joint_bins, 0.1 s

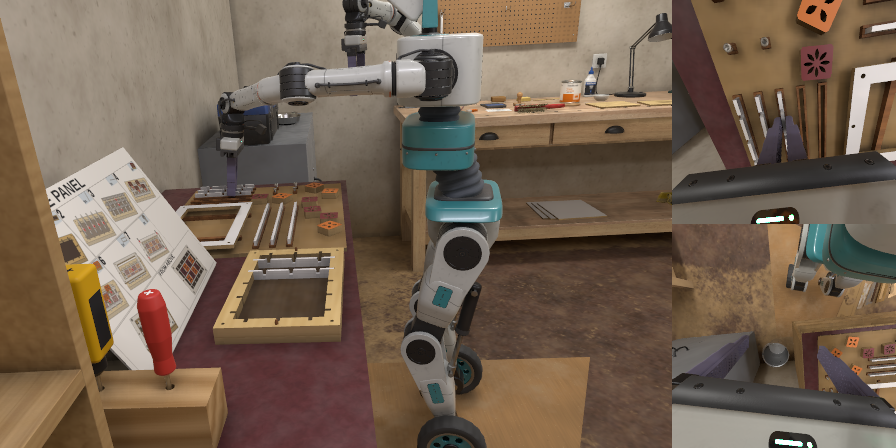R joints 135 54 -100 124 -54 98 -110, 310 -208 281, 0 0 -100, 0 100 0, 128. L joints 90 8 -107 47 95 -73 53, 640 114 30, 13 4 -99, -25 97 0, 9. Torso joints 386. Base. Camera -19 1447 450, 23 -91 -35, -97 -23 -5

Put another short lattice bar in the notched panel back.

128 128 128 128 128 128 128 255 128 128 128 128 128 128 128 1 128 128 128 128
